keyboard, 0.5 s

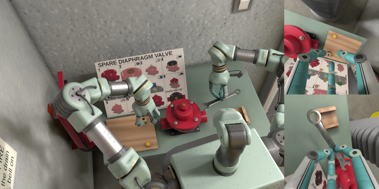R 253 1160 771, 8 95 -31, -60 -20 -78, 3, tips 0 -4 145, 16 10 147, -6 3 146. L -90 1090 626, 0 100 0, -55 0 -83, 34, tips 0 25 147, 22 -12 146, -21 -12 147. Camera 1307, -8 82 57, 100 10 0

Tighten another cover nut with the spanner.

R> a42 f17 s8 q17 z37
